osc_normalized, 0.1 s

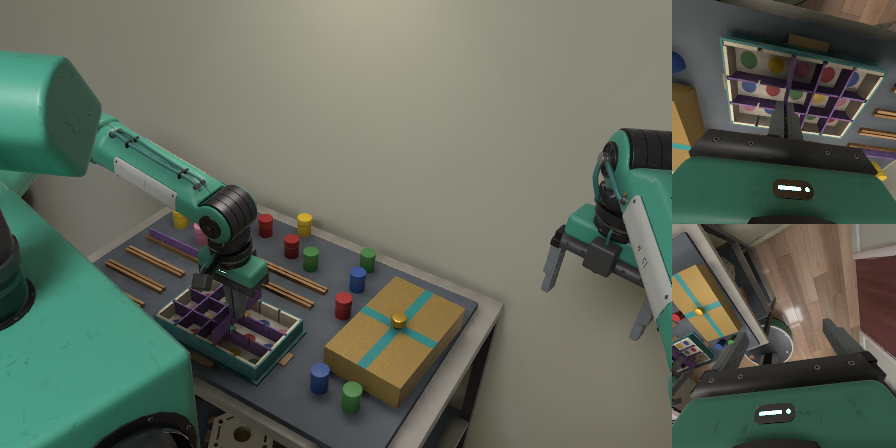R 647 -302 315, 0 0 -100, 0 -100 0, 110. L 462 197 83, 7 2 -100, -22 97 0, 2. Base. Camera -39 -472 858, 61 55 -58, 70 -72 5

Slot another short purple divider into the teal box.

[0.000, 0.000, 0.000, 0.000, 0.000, 0.000, -1.00, -0.005, -0.001, -0.010, 0.000, 0.000, 0.000, 1.00, 0.000, 0.000, 0.000]
